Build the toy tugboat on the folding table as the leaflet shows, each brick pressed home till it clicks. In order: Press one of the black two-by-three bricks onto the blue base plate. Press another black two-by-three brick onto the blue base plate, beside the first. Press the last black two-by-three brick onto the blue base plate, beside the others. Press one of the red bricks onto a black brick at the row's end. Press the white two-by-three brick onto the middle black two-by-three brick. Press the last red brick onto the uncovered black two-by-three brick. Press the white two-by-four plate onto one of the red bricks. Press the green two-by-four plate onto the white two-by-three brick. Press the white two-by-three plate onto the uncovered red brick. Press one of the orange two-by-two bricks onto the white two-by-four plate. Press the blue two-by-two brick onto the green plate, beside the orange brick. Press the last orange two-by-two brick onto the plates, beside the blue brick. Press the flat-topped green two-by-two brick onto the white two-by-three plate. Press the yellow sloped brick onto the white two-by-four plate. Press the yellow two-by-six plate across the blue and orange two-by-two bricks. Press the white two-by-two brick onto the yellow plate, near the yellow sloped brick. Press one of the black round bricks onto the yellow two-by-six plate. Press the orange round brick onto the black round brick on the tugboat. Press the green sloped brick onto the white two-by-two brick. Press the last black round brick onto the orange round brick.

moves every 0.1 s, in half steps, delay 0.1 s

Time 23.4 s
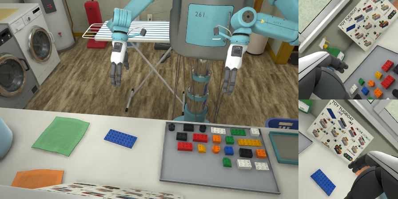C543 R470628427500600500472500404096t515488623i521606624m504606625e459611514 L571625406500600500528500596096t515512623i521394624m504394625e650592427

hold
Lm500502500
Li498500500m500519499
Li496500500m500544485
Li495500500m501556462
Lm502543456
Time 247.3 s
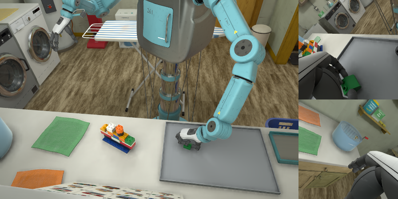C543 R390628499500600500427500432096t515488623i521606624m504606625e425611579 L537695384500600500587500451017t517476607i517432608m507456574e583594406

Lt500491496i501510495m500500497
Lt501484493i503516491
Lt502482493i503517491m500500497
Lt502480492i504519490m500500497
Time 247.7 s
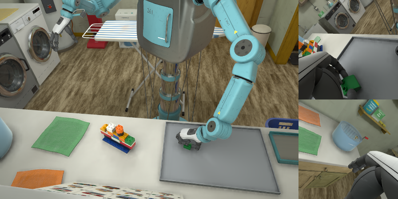C543 R390628499500600500427500432096t515488623i521606624m504606625e425611579 L537695384500600500587500451016t517475606i517433607m507456572e583594406

L500496500m500500497
L500488500m500500497
L498478499m500500497
L497470500
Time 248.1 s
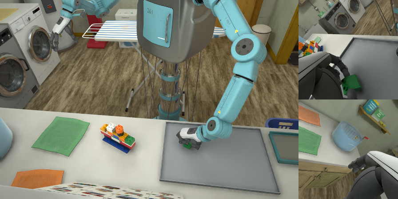C543 R390628499500600500427500432096t515488623i521606624m504606625e425611579 L537693384500600500587500451015t517475606i522433608m507456568e584592406

L493468502500492500500t503480491i499519490m500500497
L490470503500476500500
L486474502500456500500m500500497
L485478503500436500500
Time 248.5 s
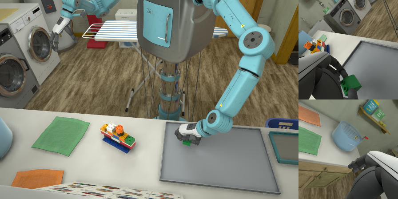C543 R390628499500600500427500432096t515488623i521606624m504606625e425611579 L535687384500600500594500467015t518475607i517433608m507456565e590586406

L482482503500424500500
L482482503500420500500m500499499
L479484504502420501500
L478486503500422503500e481462485
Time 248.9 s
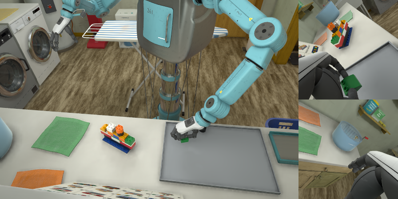C543 R390628499500600500427500432096t515488623i521606624m504606625e425611579 L531683385500600501597500522016t518475607i517433608m507456563e595579406

L480486499499422502500e477478487
L484488500498420499500e492500497
L482488503500428497500e494518501
L478488505501442498500e492524501
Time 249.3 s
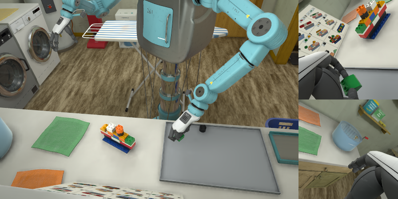C543 R390628499500600500427500432096t515488623i521606624m504606625e425611579 L526680385499600500571500571016t518475607i517433608m507455563e592577404

L468482505500462500500e484518498
L457478506500482500500
L444470509
L430462511
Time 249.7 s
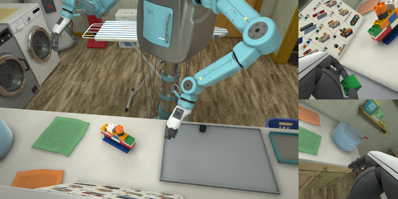C543 R390628499500600500427500432096t515488623i521606624m504606625e425611579 L518676387500600501557500582016t518475607i518433608m507455563e587579403

L419458512
L409456515
L402462517e419492487
L395472516
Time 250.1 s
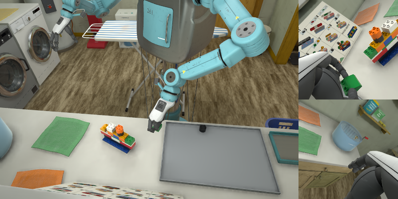C543 R390628499500600500427500432096t515488623i521606624m504606625e425611579 L499667390500600501557500582016t518475607i518433608m507455563e574578400

L391484518
L391494518
L395498519e399508512
L398500519
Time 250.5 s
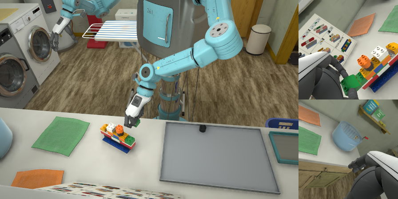C543 R390628499500600500427500432096t515488623i521606624m504606625e425611579 L476665394500600501557499582016t518475607i518433608m507455563e553579401

L405500517
L416500515
L434502512
L454506507
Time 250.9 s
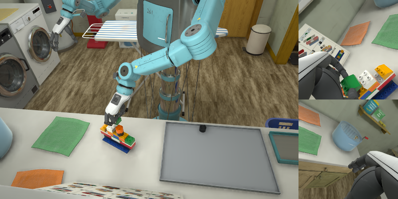C543 R390628499500600500427500432096t515488623i521606624m504606625e425611579 L459665397500600501557499582016t518475607i518433608m507455563e537582406

L472506503
hold
hold
hold
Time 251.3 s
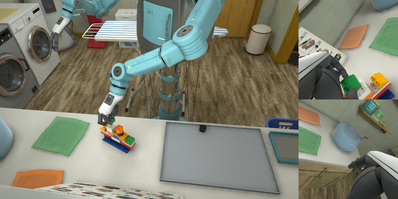C543 R390628499500600500427500432096t515488623i521606624m504606625e425611579 L455666398500600501557500582016t518475607i518433608m507455563e534583408

hold
hold
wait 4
L500510500500504497500
L500518500498506496500t500480491
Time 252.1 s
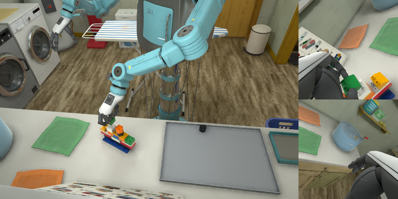C543 R390628499500600500427500432096t515488623i521606624m504606625e425611579 L455667398500600500558500581016t518475607i518433608m507455563e534583408

L500522500500506497500
L498518499e493504505
L498516499
L498512499
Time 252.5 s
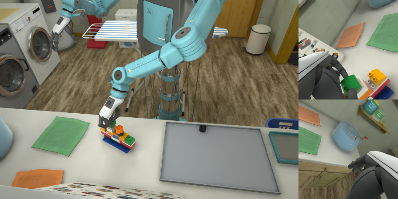C543 R390628499500600500427500432096t515488623i521606624m504606625e425611579 L455671397501600500560499580016t517475607i518433608m507455563e532585409

L500508497
L501504496
L501504496
L500504497
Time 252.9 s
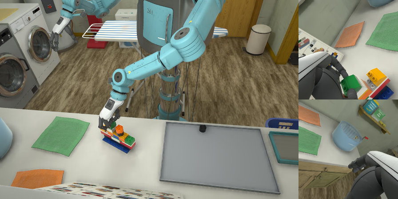C543 R390628499500600500427500432096t515488623i521606624m504606625e425611579 L455672397501600500560499580016t517475607i518433608m507455563e532586409

L501508498
L501514498
L503518500
L504524501500500497500
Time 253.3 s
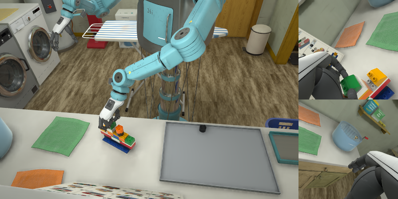C543 R390628500500600500427500432096t515488623i521606624m504606625e425611579 L455672397501600500560500580016t517475607i518433608m507455563e532586409

L506528502
L505524504
L506520502
hold
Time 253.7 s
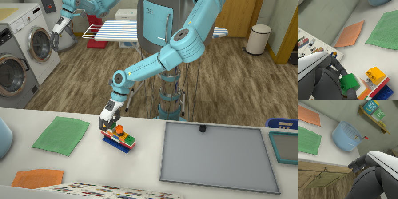C543 R390628499500600500427500432096t515488623i521606624m504606625e425611579 L455673397501600500560500580016t517475606i518432608m507455563e532587410

hold
L504514501
L504510501500500500500
L503504500
L503500500
L501496498
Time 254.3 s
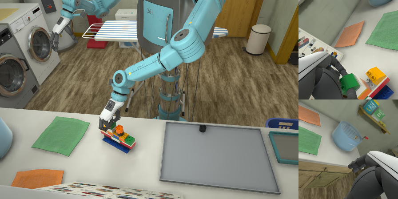C543 R390628499500600500427500432096t515488623i521606624m504606625e425611579 L455673397501600500560500580016t517475606i518433608m507455563e532587410

L500494500
L500494500
hold
hold
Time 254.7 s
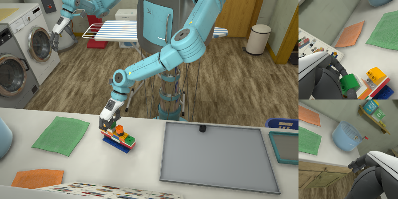C543 R390628499500600500427500432096t515488623i521606624m504606625e425611579 L455672397501600500560500580016t517475607i518433608m507455563e533587409

hold
hold
L497504500497494498500
L496506502497490495500
L496506502498492496500
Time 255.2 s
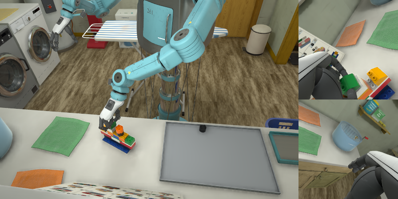C543 R390628499500600500427500432096t515488623i521606624m504606625e425611579 L455673397503600498557500582016t517475607i518433608m507455563e531587411

L498504499498496499500
L501504496
L501506496
L501510498
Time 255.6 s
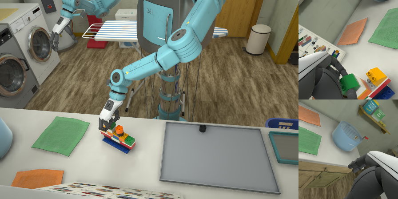C543 R390628499500600500427500432096t515488623i521606624m504606625e425611579 L455673396504600498556500583016t517475606i518433608m507455563e530588411

L503516500
L504520501
L503520502501500498500
L505522504
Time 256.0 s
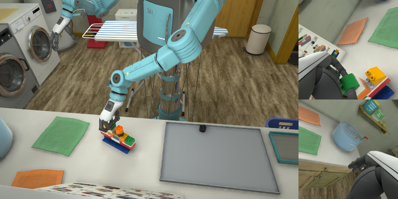C543 R390628499500600500427500432096t515488623i521606624m504606625e425611579 L455674396503600497556500583016t517475606i518432608m507455563e530589412

L505524504
Le493504505
L505524504502502497500
hold
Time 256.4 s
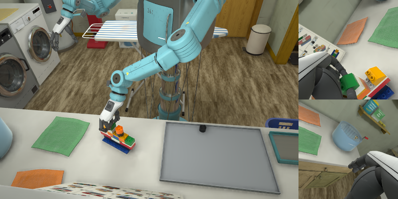C543 R390628499500600500427500432096t515488623i521606624m504606625e425611579 L455675396504600497556500583016t517475605i517432608m507455563e529588412

hold
L503516502501500498500
L503510502t502485495i503516493
L502504501500500500500t501495499i501506498
L500500500t500501500i499500500
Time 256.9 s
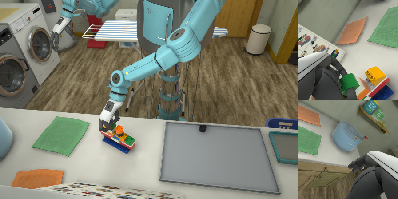C543 R390628499500600500427500432096t515488623i521606624m504606625e425611579 L455674396504600498556500583016t517475606i518432608m507455563e529588411

Lt499502500i499499500
L500500500t499503500i499498500
Lt499503500i500497500
L500496500t499504500i500495500
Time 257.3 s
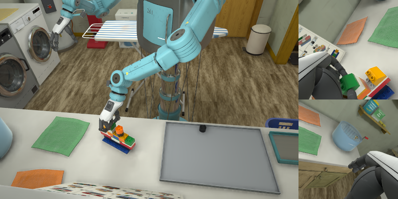C543 R390628499500600500427500432096t515488623i521606624m504606625e425611579 L455674396504600497556500583020t516477606i517430608m507455563e529588411

L502484501t500502500i500495500m500500501
L506472502m500501505
L534464502500496500500t500501500m500502507
L567464505500494500500t501499501i500504500m499501510
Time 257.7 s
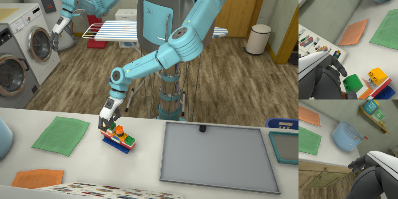C543 R390628499500600500427500432096t515488623i521606624m504606625e425611579 L458669397504600497555500584024t516480606i517425608m507457567e533584409

L593478508500490500500t501495501i500505500e575474463
L607492511502486501500t500497500i500505499e580484469
L612502510502486501500t500497500i500503500e586494476
L612506510500486500500t500501499i500502499e586498482
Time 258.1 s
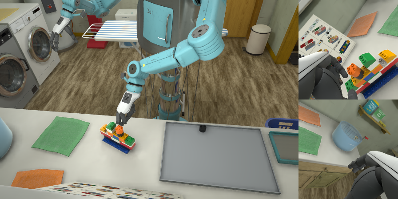C543 R390628499500600500427500432096t515488623i521606624m504606625e425611579 L479666399503600498548501588018t517476606i517431608m506457574e550581402

L612512510500484500500t500496499i501506498m501500498e583504489
L611518512502484501500t500498500i500501500m501500500e583506495
L609524510502486501500t500497499i500504499m500500499e580504499
L608526509500486500500t501500500i500498501m500500501
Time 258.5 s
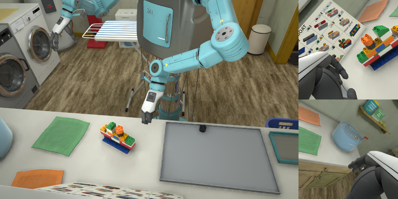C543 R390628499500600500427500432096t515488623i521606624m504606625e425611579 L502670401502600498538501593014t517474606i517434607m507457573e568582400

L609528510500484500500
L609530510500484500500t500501501
L608530509502486501500
L608530509502486501500
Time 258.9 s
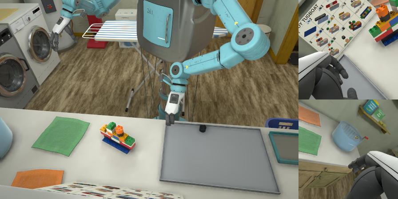C543 R390628499500600500427500432096t515488623i521606624m504606625e425611579 L525676403501600499527501596015t517474606i518432607m506457574e584583403

L609530510502486501500
L607528511500486500500
L602526510500484500500e566496529
L592524509502486501500
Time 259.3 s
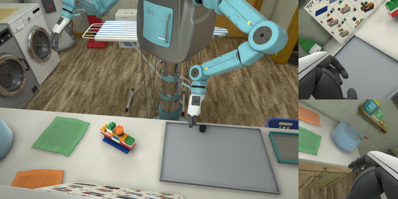C543 R390628499500600500427500432096t515488623i521606624m504606625e425611579 L548681405500600499517501599015t517474606i518432607m506457574e599583409

L569518506502488501500
L542512502500492500500
L520506501
L507502501500498500500
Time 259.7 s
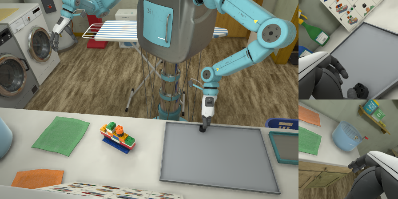C543 R390628499500600500427500432096t515488623i521606624m504606625e425611579 L558684406500600500511500599015t517474606i518432607m506457574e605582412

hold
hold
hold
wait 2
L497500500
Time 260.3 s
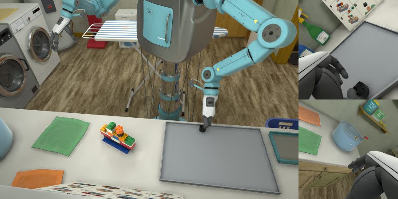C543 R390628499500600500427500432096t515488623i521606624m504606625e425611579 L558684406500600500510500599015t517474606i518432607m506457574e605582412

hold
hold
hold
L500512500
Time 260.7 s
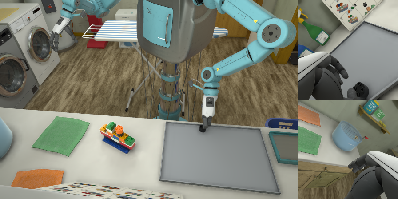C543 R390628499500600500427500432096t515488623i521606624m504606625e425611579 L558684406500600500510500599015t517474606i518432607m506457574e604582411

L503526500
L503534500501500498500
L502534501
L500526500
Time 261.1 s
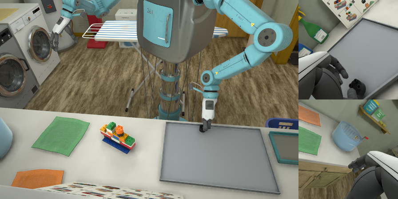C543 R390628499500600500427500432096t515488623i521606624m504606625e425611579 L558690406500600500510500599015t517474606i518432607m506457574e601586411

L500518500t501497500i500502500
L500510500t500495500i500505500e500510503
L500506500
Lt500497500i500505500
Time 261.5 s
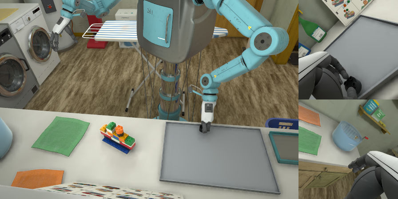C543 R390628499500600500427500432096t515488623i521606624m504606625e425611579 L558693406500600500510500599010t517471607i518436607m506457574e600588411

L500500500t500503500i501504501
Li501504501
Lt500500499i500501499
Lt500494498i500504497m500500498
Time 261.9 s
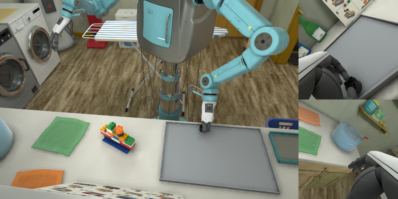C543 R390628499500600500427500432096t515488623i521606624m504606625e425611579 L559693406500600500510500599010t517473606i518439608m506457574e600588411

Lt501490496i501507495m500500497
Lt501491497i501507497m500500497
L500494500i502508496m500500497
L500482500m500500497
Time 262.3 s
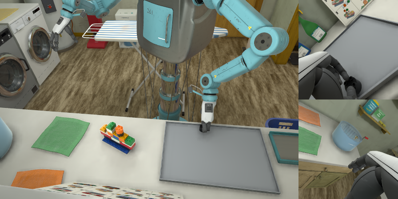C543 R390628499500600500427500432096t515488623i521606624m504606625e425611579 L559693406500600500510500599008t517470607i518438608m507457571e601588411

L490464497t501491496i502510496m500500497
L469444494500504500500
L443440491500510500500t500494497i500507497m500500497
L419448487500514500500i501507497m500500497
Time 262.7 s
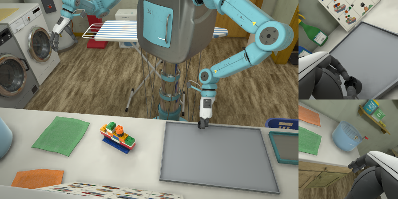C543 R390628499500600500427500432096t515488623i521606624m504606625e425611579 L552683405500600500514500599007t518470607i518439608m507457568e603583411

L406460484500514500500m500500497
L398464483500516500500m500500497
L398466483500516500500e445506476
L398466483500516500500t500493496i501508496m500499498e440502476
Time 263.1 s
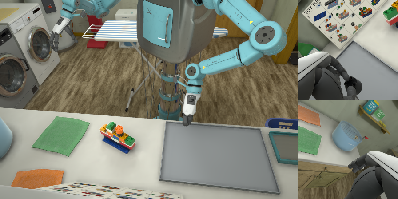C543 R390628499500600500427500432096t515488623i521606624m504606625e425611579 L532675402501600500525500597007t518470607i518439608m507457564e594584407

L398466483499516502500e438502479
L398466483499514502500m500498499
L398466483500516500500m500499500
L400466484500516500500
